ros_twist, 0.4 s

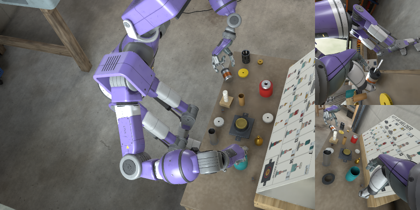R 471 -294 184, 1 0 -100, 50 87 1, 72, tips 15 3 124, 24 90 126, 7 90 126, -10 40 66. L 282 216 49, 38 -52 -77, 81 59 0, 43, tips 15 -6 124, 15 -86 125, 6 -43 74, -10 -41 66. Base. Camera 709 -817 1527, -38 42 -82, 91 35 -23

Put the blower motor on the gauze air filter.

right_twist: {linear: {x: 0.000, y: 0.000, z: 0.000}, angular: {x: 0.00, y: 0.00, z: 0.00}}
right_gripper: {position: 0.072}
right_thumb: {thumb_x: 0.000, thumb_y: 0.000, thumb_z: 0.000}
right_index: {index_x: 0.000, index_y: 0.000, index_z: 0.000}
right_middle: {middle_x: 0.000, middle_y: 0.000, middle_z: 0.000}
right_ring: {ring_x: 0.000, ring_y: 0.000, ring_z: 0.000}
left_twist: {linear: {x: 0.026, y: -0.037, z: -0.053}, angular: {x: 0.00, y: 0.00, z: 0.00}}
left_gripper: {position: 0.032}
left_thumb: {thumb_x: 0.000, thumb_y: -0.014, thumb_z: 0.000}
left_index: {index_x: 0.000, index_y: 0.017, index_z: 0.000}
left_middle: {middle_x: 0.000, middle_y: 0.000, middle_z: 0.000}
left_ring: {ring_x: 0.000, ring_y: 0.000, ring_z: 0.000}
cmd_vel: {linear: {x: 0.000, y: 0.000}, angular: {z: 0.000}}
